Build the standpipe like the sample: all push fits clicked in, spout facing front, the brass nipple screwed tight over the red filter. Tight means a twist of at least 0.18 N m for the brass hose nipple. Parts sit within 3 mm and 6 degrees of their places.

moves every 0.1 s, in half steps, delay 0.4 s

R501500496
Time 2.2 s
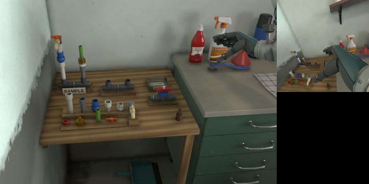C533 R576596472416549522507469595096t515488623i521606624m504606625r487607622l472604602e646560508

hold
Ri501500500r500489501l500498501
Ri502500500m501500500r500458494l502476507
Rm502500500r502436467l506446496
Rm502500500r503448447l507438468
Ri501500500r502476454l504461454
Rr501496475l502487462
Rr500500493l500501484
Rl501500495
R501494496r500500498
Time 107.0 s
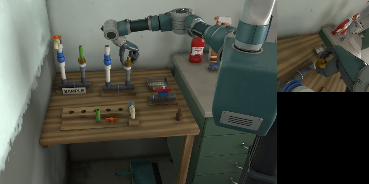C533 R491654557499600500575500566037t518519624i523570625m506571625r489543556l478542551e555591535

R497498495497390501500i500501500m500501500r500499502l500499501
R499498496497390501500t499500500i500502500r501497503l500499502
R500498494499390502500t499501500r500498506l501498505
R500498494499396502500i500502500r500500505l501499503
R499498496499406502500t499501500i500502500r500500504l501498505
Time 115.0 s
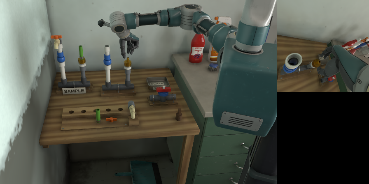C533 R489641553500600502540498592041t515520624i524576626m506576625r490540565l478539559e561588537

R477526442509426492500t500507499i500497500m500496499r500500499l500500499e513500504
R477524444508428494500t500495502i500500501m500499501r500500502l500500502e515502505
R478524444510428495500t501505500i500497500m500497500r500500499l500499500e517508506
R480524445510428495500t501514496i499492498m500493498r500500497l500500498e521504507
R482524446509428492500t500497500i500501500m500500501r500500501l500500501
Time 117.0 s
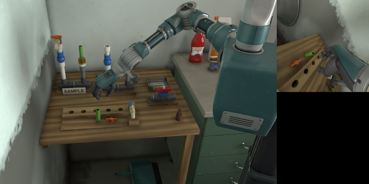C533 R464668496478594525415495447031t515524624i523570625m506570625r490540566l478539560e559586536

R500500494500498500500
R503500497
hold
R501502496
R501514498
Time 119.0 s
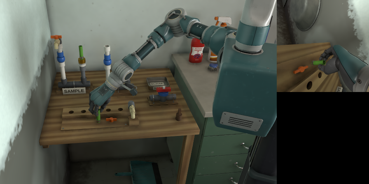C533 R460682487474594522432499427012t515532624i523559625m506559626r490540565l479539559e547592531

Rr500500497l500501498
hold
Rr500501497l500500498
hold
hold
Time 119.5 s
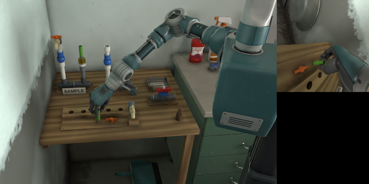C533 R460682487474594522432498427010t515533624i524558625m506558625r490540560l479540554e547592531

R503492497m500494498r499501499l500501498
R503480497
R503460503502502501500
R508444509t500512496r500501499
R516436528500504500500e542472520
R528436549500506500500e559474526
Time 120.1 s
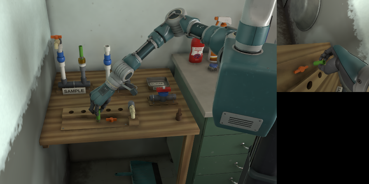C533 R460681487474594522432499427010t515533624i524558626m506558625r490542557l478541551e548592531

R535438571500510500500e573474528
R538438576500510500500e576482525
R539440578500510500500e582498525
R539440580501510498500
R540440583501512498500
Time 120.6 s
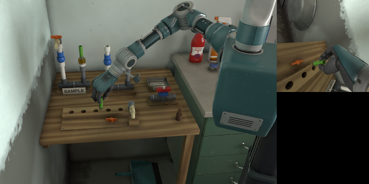C533 R464668495475594524429499429010t515533624i524558626m506559626r490543556l478542551e556586535

R539440580500512500500
R539438580500512500500
R539440580500512500500
R538438582502514501500
R539440580502512501500
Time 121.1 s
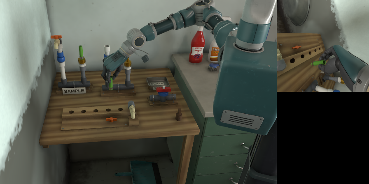C533 R473653516478594526423499437010t515533624i524558626m506559626r490543556l478542551e576583541

R537438580503512499500
R537440580501510498500
R534442575500508500500
R533452566500506500500
R525470551502506501500
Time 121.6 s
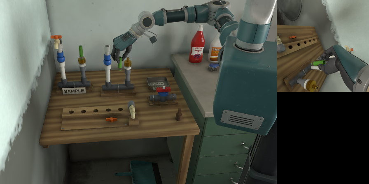C533 R483638538480594529417499445010t515533624i524558626m506559626r490543556l478542551e592584542

R516496533
R510510516
hold
hold
hold
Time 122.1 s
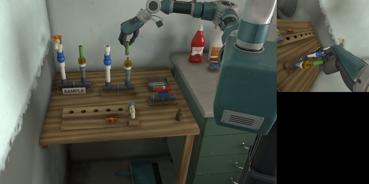C533 R491627555482594530413499451010t515533624i524558626m506559626r490543556l478542551e600585541

hold
R501500496498500499500
R501506496489500501500
R501512498483500501500
R501512498485500499500
R501512496494500500500
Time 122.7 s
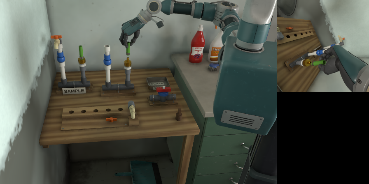C533 R491628556482593531413499451010t515533624i524558626m506559626r490543556l478542551e600585541

R502514494
R504522495
R503526497
R503526499
R501514498
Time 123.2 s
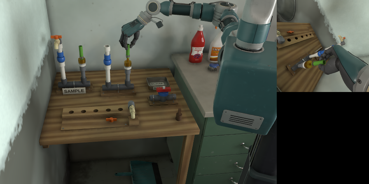C533 R491631556482596522413495451010t515533624i524558626m506559626r490543556l478542551e599585541

R501504496
hold
hold
hold
R501500496t501506499i499497499m500497499
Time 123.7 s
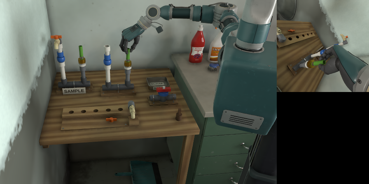C533 R491637556482596522413495451010t515533624i524558626m506559626r490543556l478542551e599586541

R501502496t500499500i500499500m500499500
R501498496i500501500m500501500
R501494498499500497500t500499500i500502500m500502500
R500486500492500493500t500499500i500503500m500503500
R499476502485500489500
R497470503480500485500t500499500
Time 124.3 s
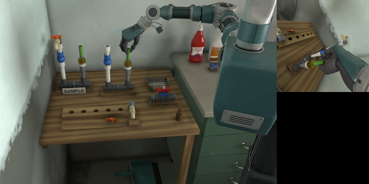C533 R491637556482596522413495451011t515532624i523558626m506559626r490543556l478542551e599586541

R497468503480500483500t501503500i500496499m500496499r500498510l501497509
R497472501480500483500t501505500i500494499m500494499
R499480502482500485500i500495500
R500492500487500489500t500504500
R503502499
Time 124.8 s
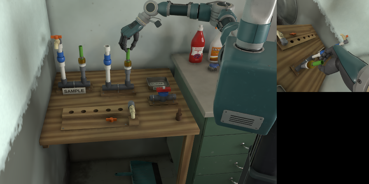C533 R491633557489598513413496452016t514531624i524561626m506562626r490543556l478542551e595585542

R503506497t501512497i499495498m500494498r500500498l500501498
R503510497t500501500i500499500m501500500r500499500l500501500
R501516496t501507498i499496499m500497499r500500499l500500499
R501522496t499496502i501502501m500503502r500500501l500500501
R503532497i501504501m500502501
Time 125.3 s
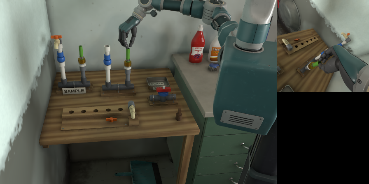C533 R491630557499600500413500451005t515536624i524556626m506556625r490541566l479539560e587583542

R504540499i501506501
R504546501t500498500i502507502
R506550502t500497500i502509503m500505502
Rm500505503
R506546502t500497501i502510504
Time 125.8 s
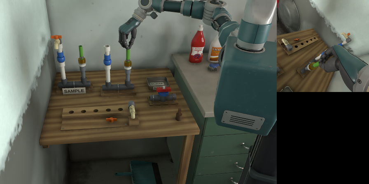C533 R491632556498600500412498452000t515540624i523551624m506553624r490540565l479539559e587584542

R506532502t501501500i501507503m500503502e503498499
R506514502t501503499i501506502m500502501r500500499l500500499
R504494501t501501499i501507502m500504501
R503478499t500495500i501509502m500506501r500499500l501500500
R501476496t500491502i501509502m500508502r500500501
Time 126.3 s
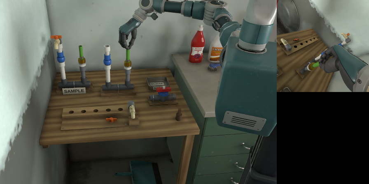C533 R491632556496600500412497452000t515539623i522551623m506553623r490540566l478539559e587584542

R503482492
Rt500495501l500500501
hold
hold
R503506480t500497500i500502500m500502500
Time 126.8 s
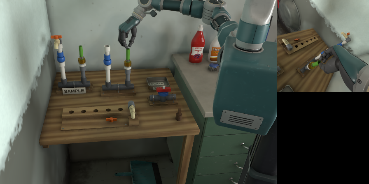C533 R491630557499600500413500452008t515536623i523560625m506559625r490540565l479539559e587583542

R506512458500504500500t500498500
R509520435500508500500t500494500i500505500m500505500
R512526420500510500500t500498500i500502500m500502500
R513532405500514500500t500494500i500506500m500506500
R514538395500518500500t500499500i500502500m500501500
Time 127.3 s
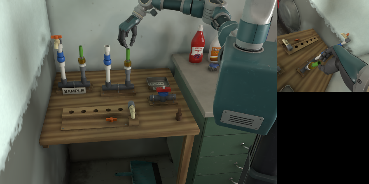C533 R491629556499600500412500452016t515531624i524562626m506563626r490540566l479539560e588583542

R513542391499520502500t500493500i500507500m500506500
R515548391499522502500t500493500i500507500m500507500
R514560399500522500500e509504497
R511570409500522500500e496500501
R508584427500520500500
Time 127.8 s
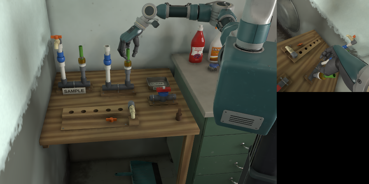C533 R493636536499600501408500461028t515525624i524569626m506569626r490540566l479539560e597585542

R507594441499518502500
R507594460499516502500
R506586477500512500500
R504568489
R502552494
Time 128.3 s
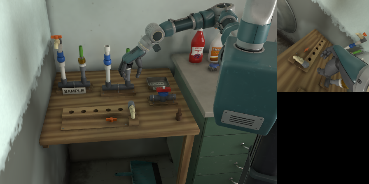C533 R496652513499600501403499478042t515519624i524575626m506575626r490540566l479539560e597587542

R501542498
R501540498t500504500i500497500m500496500
R501542498t500506500i500494500m500494500
R503544497
R503538499t500505500i500494500m500494500
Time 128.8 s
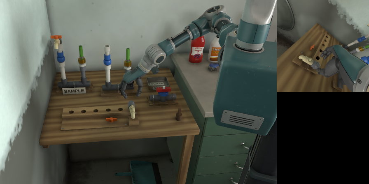C533 R497672507499600500401499485042t515519624i524575626m506576626r490540566l479539560e591591542

R501528496t500504500i500494500m500494500
R501514498t500504500i500494500m500494500
Rt500500499i500499500m500498499
Rt501510498i499496499m500495498r500500499l500500499
Rt502520494i499491497m500491496r500500497l500500497
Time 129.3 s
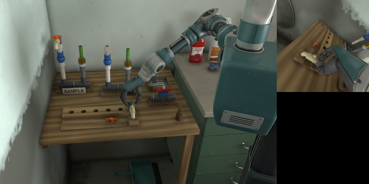C533 R497683507499600500401499485030t515524624i524569626m506569626r490540566l479539560e587594542

Rt503527492i498487496m500487495l501500497
Rr500500497
Rr500500497l501501498
R501496498m499487495l500500498
R501484498r500500497l500500498
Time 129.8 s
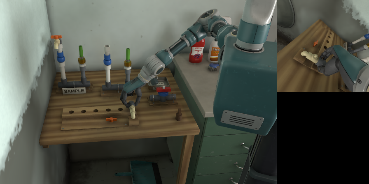C533 R497684507499600500401499485025t515526624i524566625m506566626r490540564l479539558e586595542

R501462498r500500497l500500498e512480502
R501440496
R497422503r500501497l500501498
R491408509
R479400525
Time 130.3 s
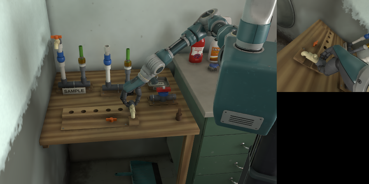C533 R497683507499600500401499485024t515527624i523566625m506566625r490540560l479540555e587595542

R471402537t502525491r500501499l500501498
R463408549
R458412556
R456414557r499501499e485474499
R458412558
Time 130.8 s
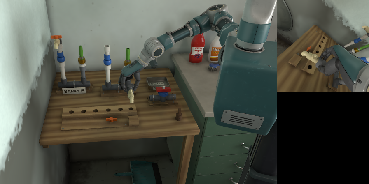C533 R494662511498600500401499486024t515527624i523566625m506566625r490541557l479541552e592589542

R458412558
R458412558
R458414558
R458412558
R458414558e450470492
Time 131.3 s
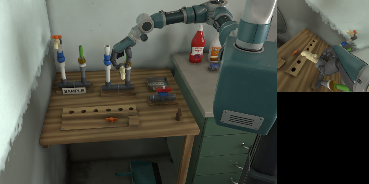C533 R483640526499600500401499486024t515527624i523566625m506566625r490542556l478542551e590583542

R458414558e447468489
R458426556e441472487
R462450551e446482486
R473486537
R487516521
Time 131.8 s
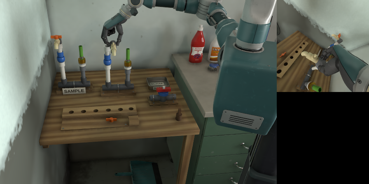C533 R473619541499600500401499486024t515527624i523566625m506566625r490542556l478542551e580577541

R498526506
R501516498
hold
hold
hold
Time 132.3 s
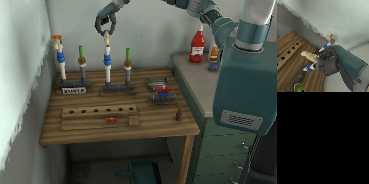C533 R465613551499600500401499486024t515527624i523566625m506566625r490542556l478542551e569573538

hold
R503506497496500501500t503529489i498485495m500485494r500501500
R503512497492498499500t503534487i498482494m500483493
R503514499t503535486
R501510498m499482492
R501514496t504535485
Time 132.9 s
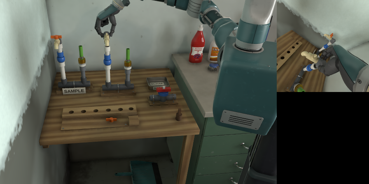C533 R465614551499600500401499486024t515527624i523566625m506566625r490542556l478542551e569574538

R504520495
R503526497
R503526497
R501516496
hold
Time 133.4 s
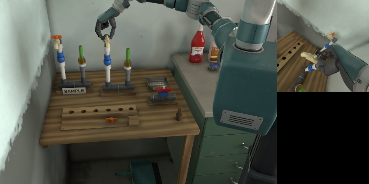C533 R465618551499600497401499485024t514527624i524565625m506566625r490543556l478542551e569576538

hold
hold
R503502499500502500500
R501504498500504500500
R501508496500504500500t506535485
R501514496
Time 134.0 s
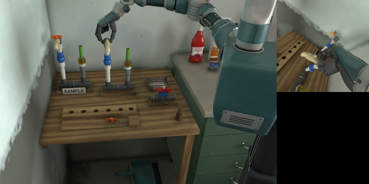C533 R465622551499600497401499485023t514527624i524565625m506566625r490543556l478542551e569578539

R503520497
R503524499
R503530499
R502536501
R504540501
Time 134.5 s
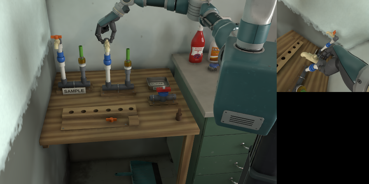C533 R465622551498600497401498487024t514527624i524566625m506566625r490543556l478542551e569578539

R504544501
R502544501
R502544501
hold
hold
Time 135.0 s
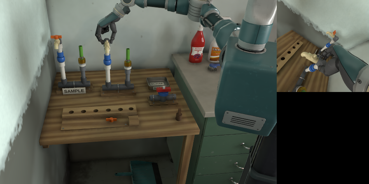C533 R465623550497600497401497487024t515527624i524565625m506566625r490543556l478542551e569579539

R503530499e502502501
R503516499e500494500
R503504499
R503494499
R503494497
hold
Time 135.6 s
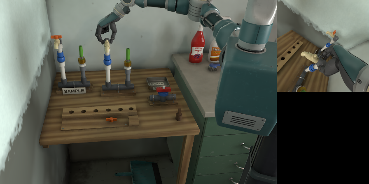C533 R465623551498600497401497487024t515527624i524566625m505566625r490543556l478542551e569579539

R504494495
hold
hold
R501498496t502519495i499491498m500491497
Rt500499500i500499500m500499500
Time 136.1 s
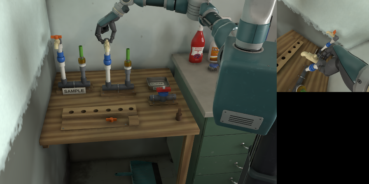C533 R465623551499600496401499487024t515527624i524565625m505566625r490543556l478542551e569577539

Ri500501500m500501500
Rt500499500i500502500m500502500
R503492497t500499499i500502499m500502499
R503484497t500498500i500503500m500502500
R503472497t500492500i500508500m500508500r500498503l500499503
R501466496r500497504
R501464496t500495501r500498507l501498506
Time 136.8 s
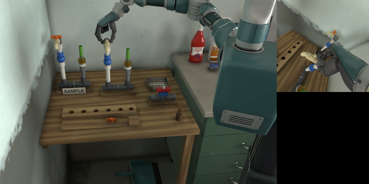C533 R465622551499600497401499487028t515524624i524567626m506568626r490543556l478542551e569577539

R501470496m501501500
R501482496r500500504l500500503
Rl500500502
Rr500500502l500500502
Rr500500502
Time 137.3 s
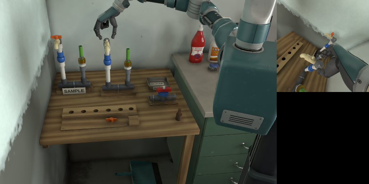C533 R465616551499600497401499487044t515517624i524576626m506576626r490540560l478540554e569575539

hold
Ri499501500m500500499
Rt500493501i498509502m499490495
Rt500483501i495519501m498477480
Rt501475499i495525499m499470461
Rt501477497i494520496m501479456l501500501
Ri495511497m501491473
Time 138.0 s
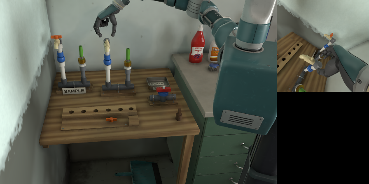C533 R465614551499600497401499487044t515517625i524576626m507575625r490540566l478539559e569575538

Rt500494498m501499488
Rm500500496
hold
hold
hold
